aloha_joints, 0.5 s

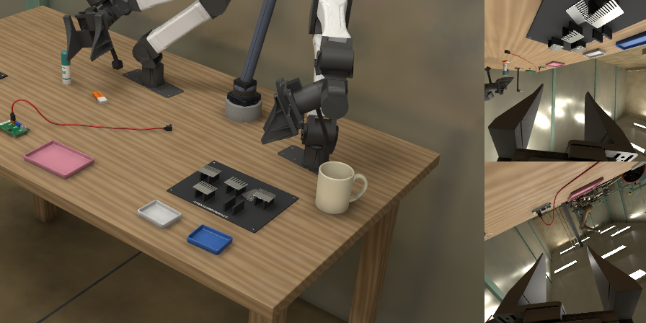R joints -58 -49 162 13 15 -21, 278 -343 127, 93 34 -15, -30 92 24, 75. L joints -41 -33 132 78 28 -97, 253 293 154, 59 -66 -46, 79 60 15, 75. Camera 1492 1275 1031, -65 -55 -52, -67 74 7
[-0.708, -0.574, 2.309, 1.365, 0.483, -1.699, 1.00, -1.004, -0.861, 2.828, 0.229, 0.263, -0.366, 1.00]

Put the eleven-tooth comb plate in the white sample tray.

[-0.452, -0.427, 2.254, 1.265, 0.714, -1.700, 0.60, -1.004, -0.861, 2.828, 0.229, 0.263, -0.366, 1.00]
